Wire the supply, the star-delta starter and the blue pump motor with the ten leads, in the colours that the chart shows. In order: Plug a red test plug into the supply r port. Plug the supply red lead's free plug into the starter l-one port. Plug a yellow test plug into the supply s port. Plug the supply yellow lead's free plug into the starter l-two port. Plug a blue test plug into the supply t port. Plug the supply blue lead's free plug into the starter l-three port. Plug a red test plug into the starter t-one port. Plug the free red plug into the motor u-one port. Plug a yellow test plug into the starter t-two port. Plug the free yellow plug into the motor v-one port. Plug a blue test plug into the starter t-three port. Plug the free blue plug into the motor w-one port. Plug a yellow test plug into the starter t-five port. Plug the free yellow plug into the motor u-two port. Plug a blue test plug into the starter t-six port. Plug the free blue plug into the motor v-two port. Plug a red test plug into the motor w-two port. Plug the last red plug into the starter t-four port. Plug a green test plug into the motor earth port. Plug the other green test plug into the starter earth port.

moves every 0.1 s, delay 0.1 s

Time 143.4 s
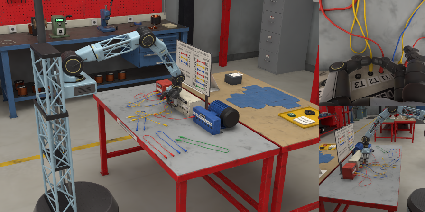C522 R523788979481594528454466582000t500487658i530595676m500508660r470594676e478639907

R503495501505497492500
R503495501504498494500
R503497501
hold
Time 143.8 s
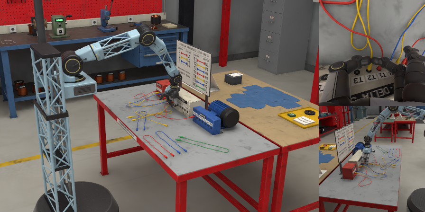C522 R524787979489594534447466578000t500487659i530595676m500508660r470594676e479635902

hold
R503498500
hold
hold
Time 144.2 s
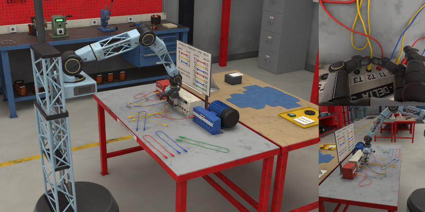C522 R524787979489593534447466578000t500487658i530595676m500508660r470594676e479635902

hold
R504498501
R505498502e498500505
R507498503
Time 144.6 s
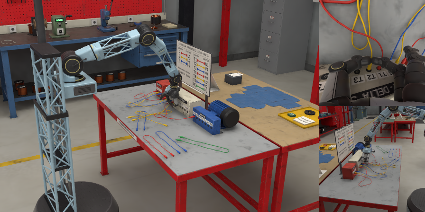C522 R525787979489593534447466578000t500487659i530595676m500508660r470594676e479635902

R508498503
R509498503
R508499503
R505499502
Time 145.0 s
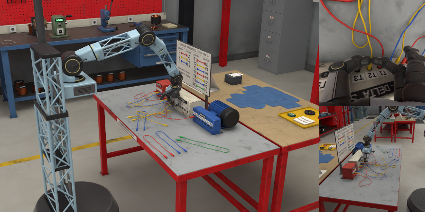C522 R526787980489593534447466578000t500487659i530595676m500508660r470594676e478636903

R503498501
R501498500
hold
hold
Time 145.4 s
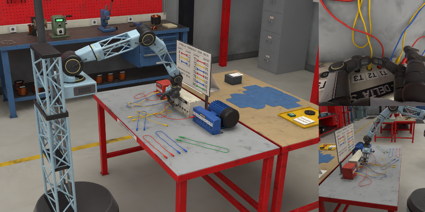C522 R526787980490593534447466578000t500486659i530595676m500508660r470594676e478636903

R500500500
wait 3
Rt500509494
Rt500505496i500507496m500493495r500508496
Rt500497499i500520488m500504498r500520489
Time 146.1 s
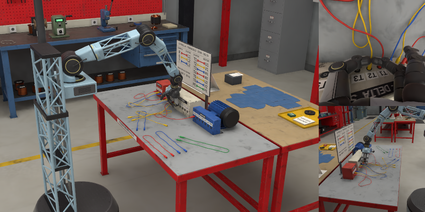C522 R526787980490593534447466578000t500486659i530595676m500508660r470594676e478636903

Rt500491501i500521487m500512500r500520488
Rt500490501i500516489m500513501r500516489
Rt500490501i500513490r500514489
Rt500496499
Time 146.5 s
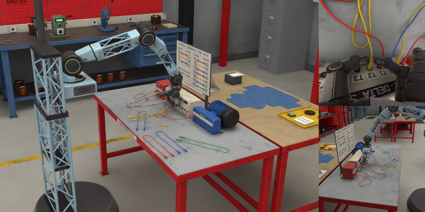C522 R526787980490593534447466578013t500481659i530615664m500517660r470614665e478636903

Rt500499499i500506495m500501500
R500498499t500501499
R500492497
R500485492499501500500
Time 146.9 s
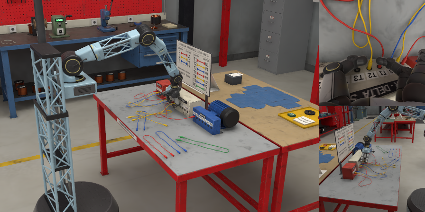C522 R526786980490593534447466578021t500477658i530624657m500521660r470624657e478635903

R498480481498506500500
R495480469497512500500
R491486456495521499500
R488493448493528500500
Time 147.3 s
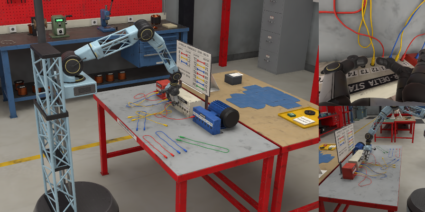C522 R525779972493594533454468583021t500477658i530624657m500521660r470624657e476625900

R486497445492530501500
R487499444492531501500
R487499443491531502500
R487499444491531504500
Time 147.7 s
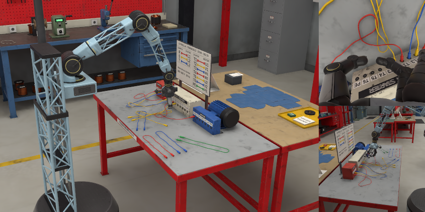C522 R520777949505597523495477597021t500477658i530624657m500521660r470624657e468611900

R488499445492532505500
R489501444493532505500e487491518
R489504447493530505500e491497516
R490507454494527505500e497503512
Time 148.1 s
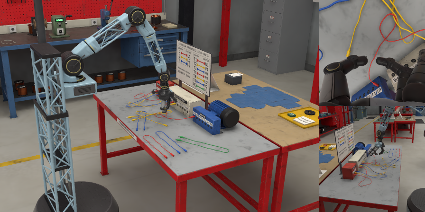C522 R514777924506599510541488590021t500477658i530624657m500521660r470624657e462604905

R493508466496520505500e500506509
R496507478497512503500e501506507
R498504490498506502500
hold
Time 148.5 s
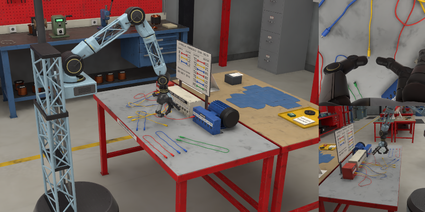C522 R511780909502600503567496574021t500477658i530624657m500521660r470624657e462605907

hold
hold
R499507501500499500500
R498514501
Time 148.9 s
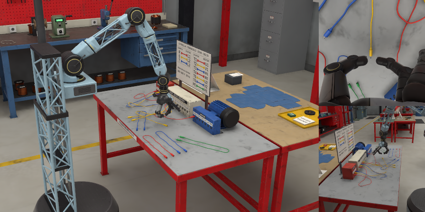C522 R511780908502600502569497572021t500477658i530624657m500521660r470624657e462606908

R497524501500498500500
R497531502500497500500
R497531501
R498526500
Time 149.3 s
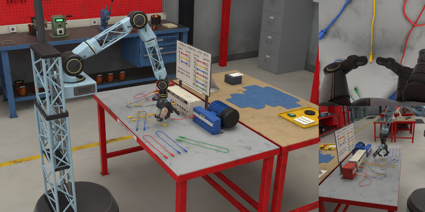C522 R510790909501600502567497574021t500477658i530624657m500521660r470624657e467613907

R499517500
R500510500
R500505500
hold
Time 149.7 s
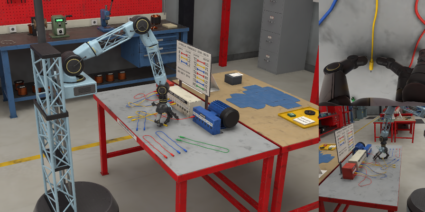C522 R510798909501600502566498575021t500477658i530624657m500521660r470624657e471620907

hold
R501501500t500502501m500497500
R502501499t500504501m500495500
hold
Rt500503501m500495500
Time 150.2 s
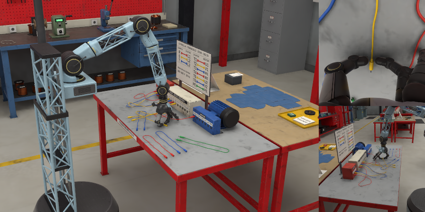C522 R510798909501600502566498575015t500480657i530624657m500518660r470624657e471620907

Rt500503501m500495500
Rm500495500
Rt500503500m500495500
Rt500503500m500495500
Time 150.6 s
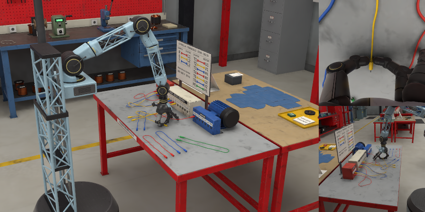C522 R510798909501600502566498575006t500483658i530624657m500512660r470624657e471620907

Rt500499500m500499499
Rt500502499i500497503m500494497r500497502
Rt500505497i500493506m500490494r500493506
R500500500t500508496i500493506m500487493r500492506
